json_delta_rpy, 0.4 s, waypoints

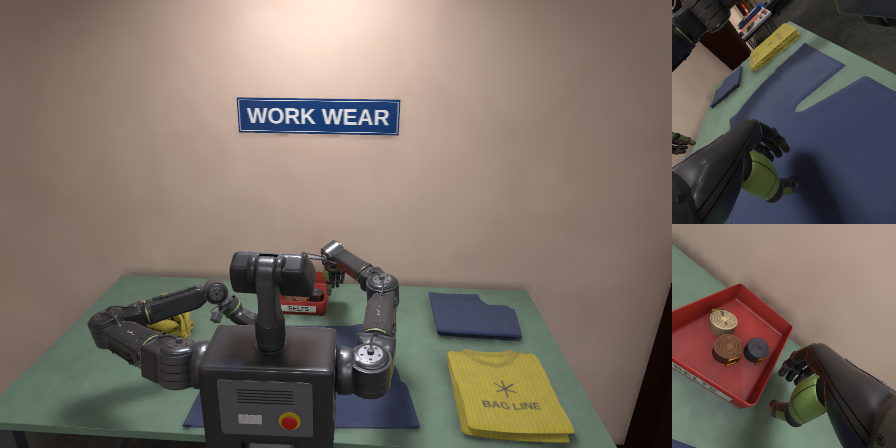R 715 -88 101, 0 1 -100, 100 0 0, 36, tips 15 21 125, 21 72 125, 4 72 125, -12 73 122, -28 75 109. L 357 120 83, -2 2 -100, -9 100 2, 36, tips 15 -22 125, 21 -72 126, 4 -73 126, -13 -72 122, -27 -75 110. Base. Camera -860 -186 994, 93 4 -37, 5 -100 0

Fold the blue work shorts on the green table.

{"right": {"position": {"x": -5.4, "y": 3.5, "z": 5.0}, "rotation": {"roll": -0.2, "pitch": -0.3, "yaw": 0.0}, "thumb": {"thumb_x": 0.3, "thumb_y": 0.5, "thumb_z": 0.1}, "index": {"index_x": 0.0, "index_y": -0.2, "index_z": 0.3}, "middle": {"middle_x": 0.0, "middle_y": 0.1, "middle_z": -0.2}, "ring": {"ring_x": 0.0, "ring_y": -0.1, "ring_z": 0.0}, "little": {"little_x": 0.0, "little_y": -0.2, "little_z": 0.0}}, "left": {"position": {"x": -5.6, "y": 3.8, "z": 1.9}, "rotation": {"roll": -0.4, "pitch": -0.5, "yaw": 0.0}, "grip": 0.38, "thumb": {"thumb_x": 0.1, "thumb_y": 0.3, "thumb_z": 0.1}, "index": {"index_x": 0.0, "index_y": -0.2, "index_z": 0.0}, "middle": {"middle_x": 0.0, "middle_y": -0.1, "middle_z": 0.1}, "ring": {"ring_x": 0.0, "ring_y": 0.1, "ring_z": 0.0}, "little": {"little_x": 0.1, "little_y": -0.5, "little_z": 0.0}}, "base": {"forward": -69.1, "left": 12.0, "turn_left": 10.1}}
